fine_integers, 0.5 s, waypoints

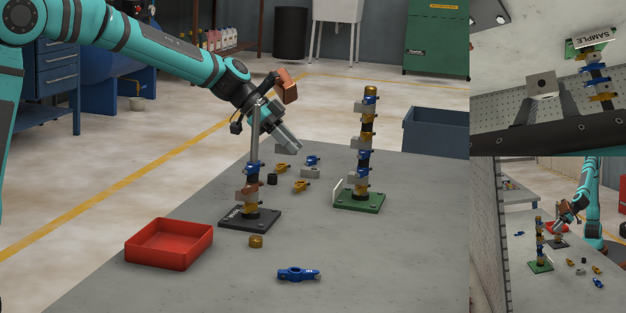R 438 661 158, 74 22 -64, -29 96 0, 32. Camera 1331 -882 615, -55 79 -26, 81 58 5
43823,66086,15834,-3299,22455,1555,3197

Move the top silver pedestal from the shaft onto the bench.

44577,70088,4051,-3316,22470,1572,0
